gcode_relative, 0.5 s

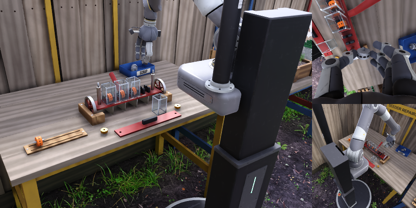R 615 40 220, 6 9 -99, 97 -26 3, 34, tips 0 -31 176, 30 33 178, 0 26 178, -30 33 178. Base. Camera -634 756 719, 74 -48 -47, -52 -85 4

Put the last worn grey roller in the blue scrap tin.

G91 G1 X77.9 Y-41.8 Z-20.6 A5.2 B-3.0 C-19.5 S19.1
